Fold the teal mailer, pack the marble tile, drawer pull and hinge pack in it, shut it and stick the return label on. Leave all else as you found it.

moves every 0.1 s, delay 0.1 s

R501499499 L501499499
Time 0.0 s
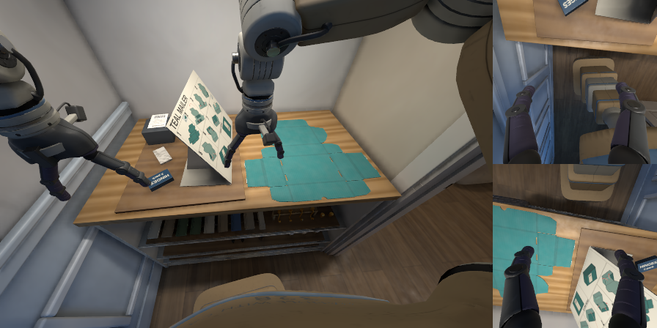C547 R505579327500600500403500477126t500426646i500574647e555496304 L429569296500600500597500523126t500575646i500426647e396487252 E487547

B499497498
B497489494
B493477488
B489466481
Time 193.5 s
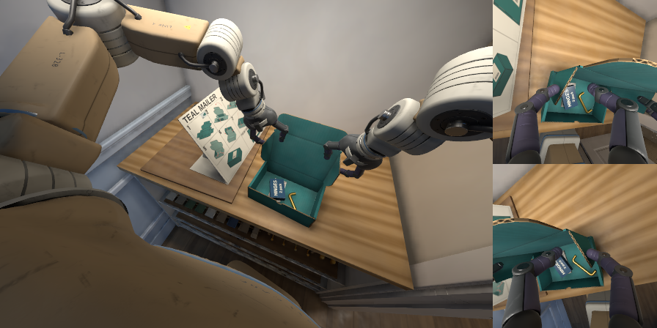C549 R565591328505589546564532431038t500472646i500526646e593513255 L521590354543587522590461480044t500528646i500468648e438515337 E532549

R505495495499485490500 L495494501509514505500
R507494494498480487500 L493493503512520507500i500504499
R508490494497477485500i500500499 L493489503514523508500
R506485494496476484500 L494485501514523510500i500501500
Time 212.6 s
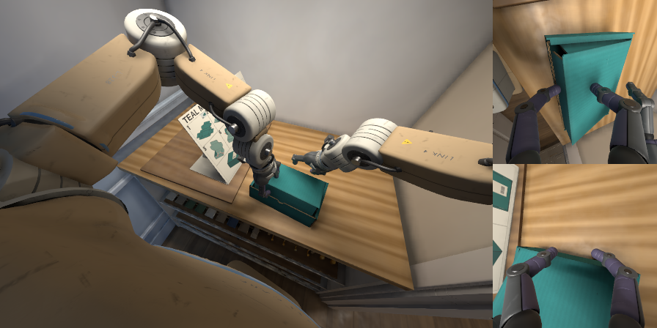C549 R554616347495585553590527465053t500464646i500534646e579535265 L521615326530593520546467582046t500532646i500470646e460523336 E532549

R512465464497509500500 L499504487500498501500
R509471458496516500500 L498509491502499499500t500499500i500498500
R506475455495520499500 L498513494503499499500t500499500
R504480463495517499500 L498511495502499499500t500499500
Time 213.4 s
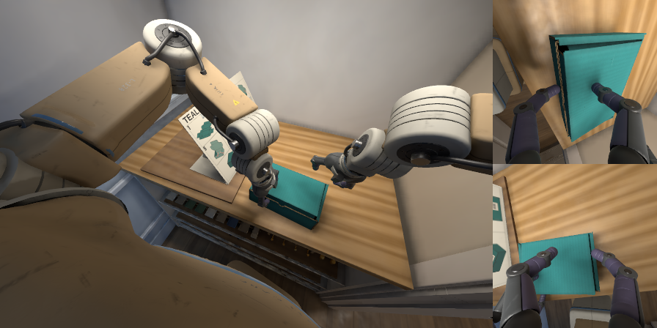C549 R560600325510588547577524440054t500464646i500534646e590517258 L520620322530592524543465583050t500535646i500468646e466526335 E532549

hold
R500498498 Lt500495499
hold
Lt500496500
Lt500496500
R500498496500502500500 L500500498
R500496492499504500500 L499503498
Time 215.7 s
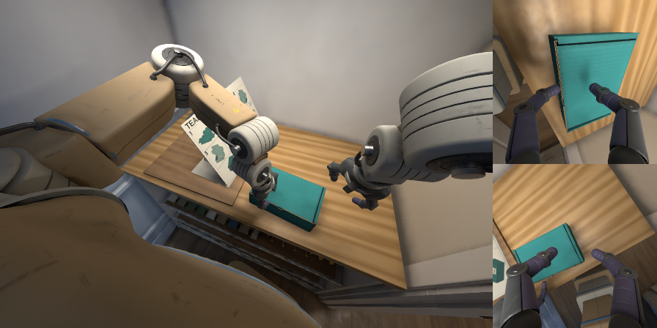C549 R563589306524591535554517418054t500464646i500534646e585506255 L520623322530592525543464583047t500532646i500468646e465536337 E532549

R500478499e503486502 L500478498e496489501
R500479499e502485502 L500479498e497489501
R500478499e502485502 L500477499e496489501
R500477498e502485502 L500477499e496489501
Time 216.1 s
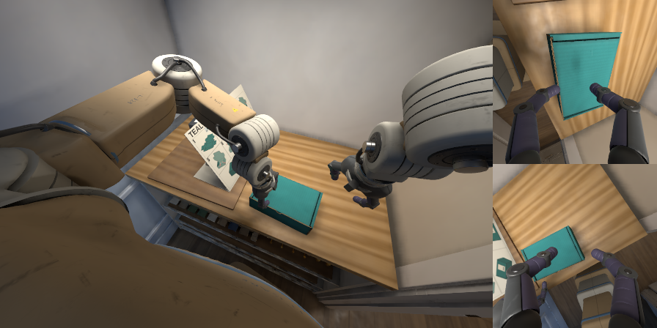C549 R563589307525591535554517418054t500464646i500534646e586507255 L520622322530592525543464583048t500532646i500468646e464540337 E532549

R500478498e503485502 L500478498e497489500
R500479499e503486503 L500479498e496490500
R500485498e502491504 L500485498e496496500
R500492498e502498503 L500492499e496502500
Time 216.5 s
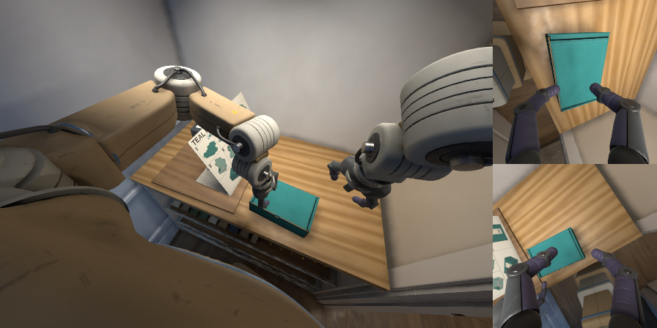C549 R563590307524591535554517418054t500464646i500534646e587510256 L520623322530592525543464583048t500532646i500468646e463544338 E532549

Le498504500
hold
hold
hold
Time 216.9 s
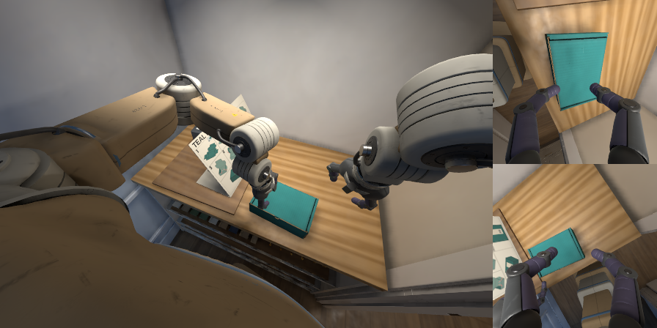C549 R563591307524591535554517418054t500464646i500534646e588511257 L520624322530592525543464583048t500532646i500468646e462547337 E532549

L484499498492494501500t500505500i500495500e481494506
L468501498482487503500t500517500i500483500e463485510
L456503498476482505500t500525500i500473500e449486511
L451503497474480505500t500521500i500477500e442496506
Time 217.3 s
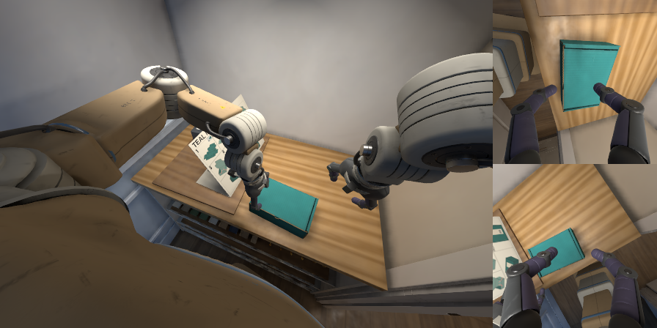C549 R563591307524591535554517418054t500464646i500534646e587511257 L512625322525596513533479592068t500543646i500459647e455544339 E532549

L445504496474480506500t500513500e436502501
L440506496476481507500
L436507494480483507500
L436507493485485508500
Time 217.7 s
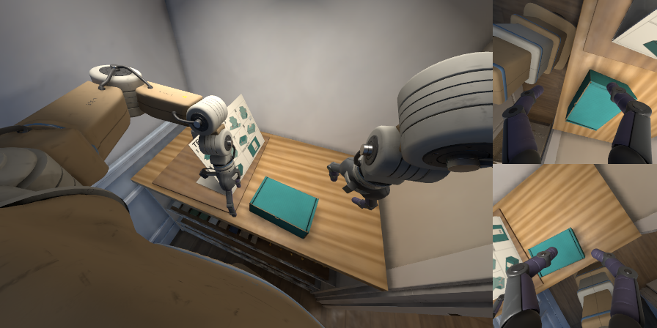C549 R563590307525590535554517418054t500464646i500534646e588511257 L488628320517597485506515599103t500560646i500441647e430543340 E532549

L435506494489486508500
L436504495493487507500
L435502496496487507500
L435501496499487507500
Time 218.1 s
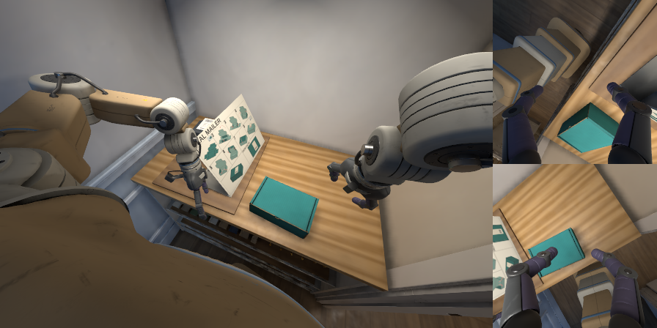C549 R563590307524591535554517418054t500464646i500534646e588511257 L460630318512596474483528594104t500560646i500440647e406544331 E532549

L435499495501486507500
L435497494502486507500
L435496492502487506500
L437495491502487506500
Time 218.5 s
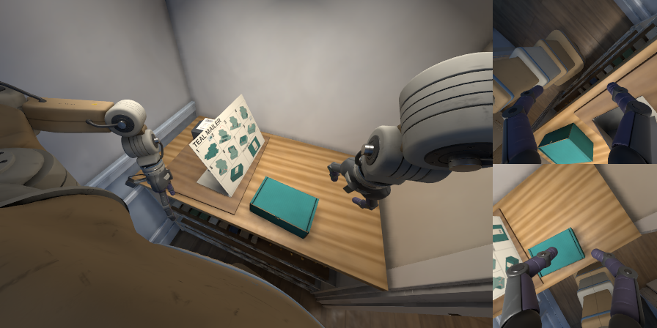C549 R564590307524591535554517418054t500464646i500534646e589511257 L433630316508597477462525589104t500560646i500440647e385541314 E532549

L436494488503486506500
L436493487503486505500e478474449
L436493484503486505500e487466455
L436492482502485506500
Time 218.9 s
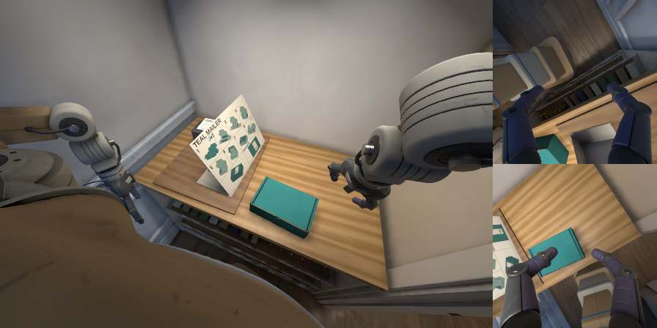C549 R564590307525591535554517418054t500464646i500534646e589511257 L405629312506598481443519580104t500560646i500440647e373535292 E532549

L439492479501485506500
L440492475500485505500
L442492473500485505500
L442492473500485505500
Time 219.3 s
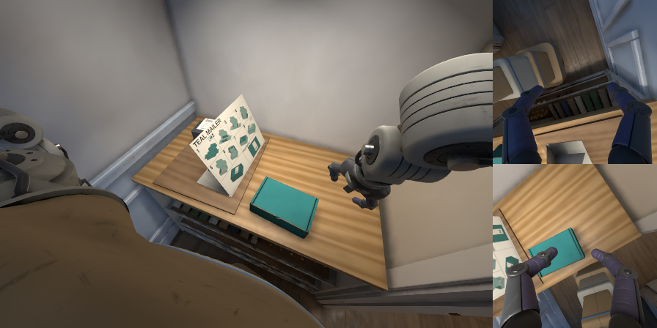C549 R564591307524591535554517418054t500464646i500534646e589511257 L379626303503599483426513566104t500560646i500440647e371524275 E532549

L451493476500488504500e501495482
L463494482499491503500e500499489
L481496490500495502500
L493498496
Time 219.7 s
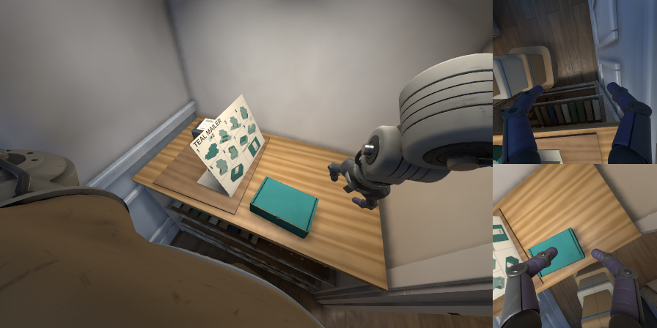C549 R564591307525591535554517418054t500464646i500534646e589512257 L360624294501599483416510553104t500560646i500440647e371520266 E532549

L500499498
hold
hold
B498502495
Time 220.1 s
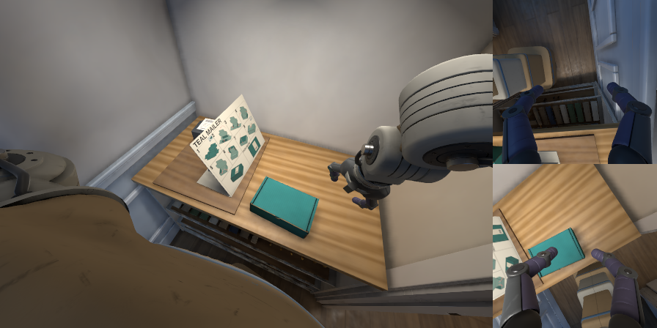C549 R564591307524591535554517418054t500464646i500534646e589512257 L359624294501599483415509552104t500560646i500440647e371520265 E532549

B495504485
B492507474
B489511464
B485514454
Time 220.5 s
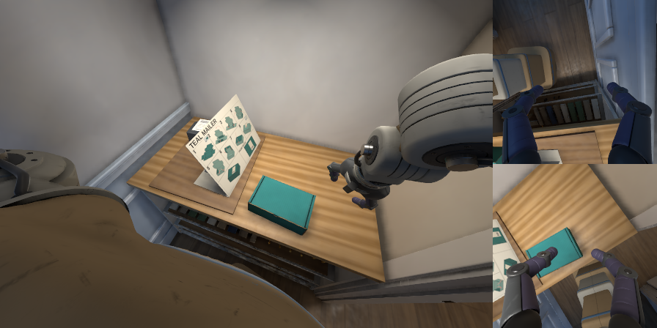C549 R564591307524591535554517418054t500464646i500534646e589511259 L359624294501599483415509552104t500560646i500440647e371520263 E532549

B482516445
B481519438
B479521432
B477522427
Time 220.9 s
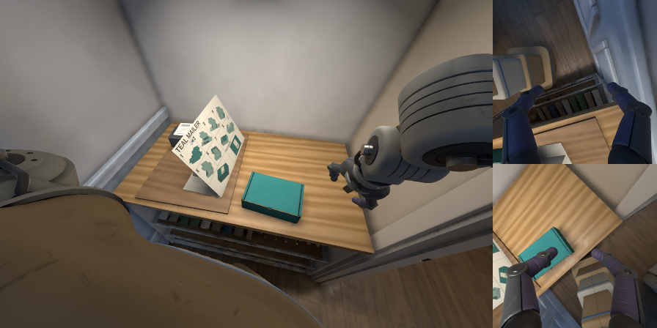C549 R564591307525590535554517418054t500464646i500534646e590511260 L359624294501599483415509552104t500560646i500440647e372520263 E532549

B475524421
B475525419
B475525419
B475525419
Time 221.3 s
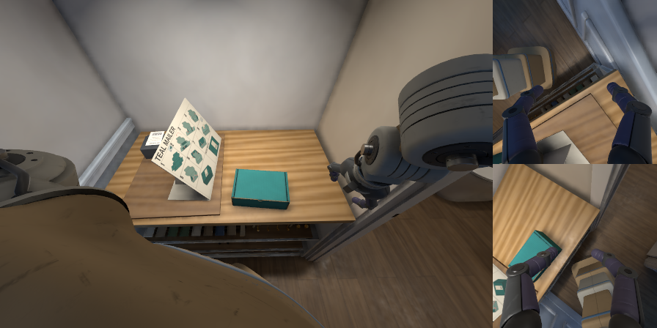C549 R564591307524590535554517418054t500464646i500534646e590512261 L359624294501599483415509552104t500560646i500440647e372520262 E532549

B475525420
B477523424
B478522428
B480519437
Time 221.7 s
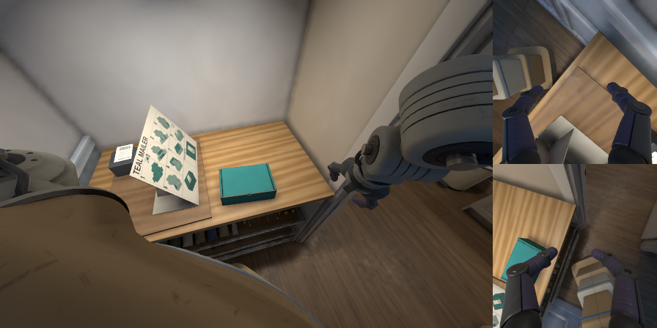C549 R564591307525590535554517418054t500464646i500534646e590512260 L360624294501599483415510552104t500560646i500440647e372520263 E532549

B482518442
B485515452
B487512461
B491508472
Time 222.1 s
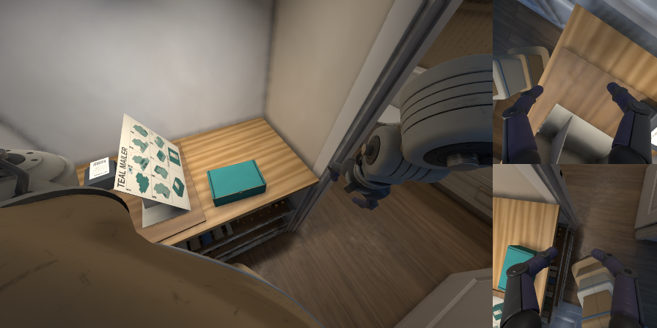C549 R564591307524590535554517418054t500464646i500534646e590512259 L360624294501599483415510552104t500560646i500440647e372520264 E532549

B494505482
B497502492
B496503494
B491507488
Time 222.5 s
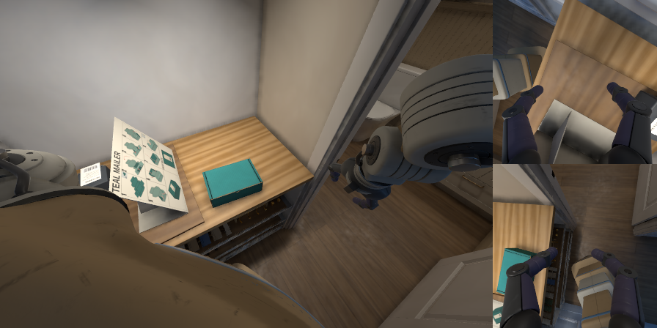C549 R564591307524590535554517418054t500464646i500534646e590512257 L360624294500599483415509552104t500560646i500440647e371520265 E532549

B484513478
B477517470
B471522462
L500498499500500500500 B467526455
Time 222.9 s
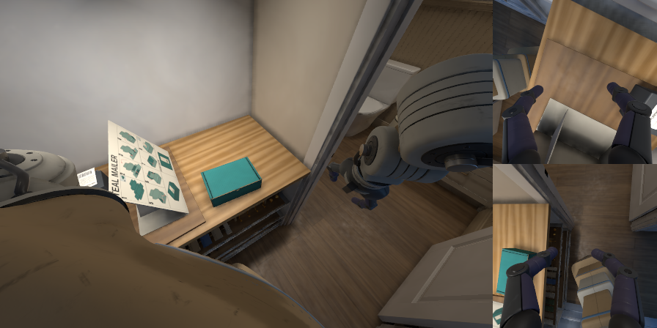C549 R563591307525591535554517418054t500464646i500534646e589511259 L359624293501599483415509552104t500560646i500440647e372520264 E532549

L501498499 B463530450
B461531448
B460533445
B459534444
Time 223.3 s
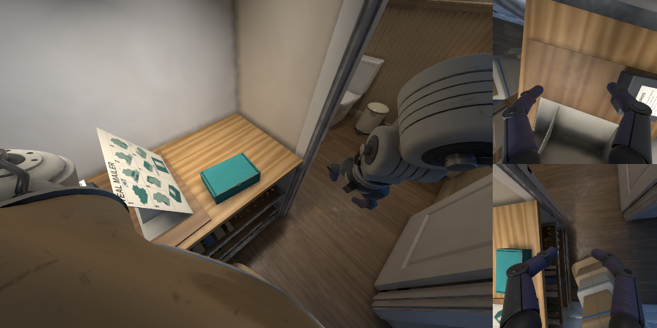C549 R564591307524591535554517418054t500464646i500534646e591511261 L359624294501599483415509552104t500560646i500440647e373520264 E532549

B461532446
B463530450
B467527455
B471523461
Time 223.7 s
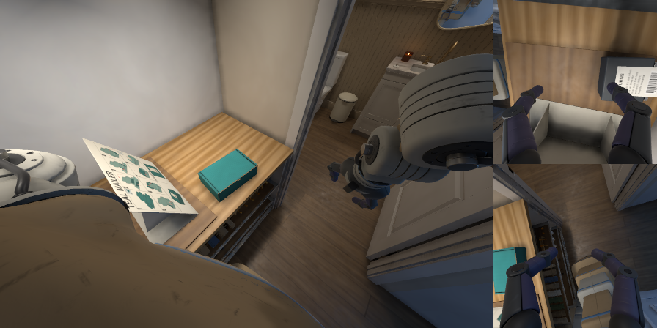C549 R564591307525590535554517418054t500464646i500534646e591512260 L360624294501599483415510552104t500560646i500440647e373520265 E532549

B476519468
B483513477
B489508485
hold
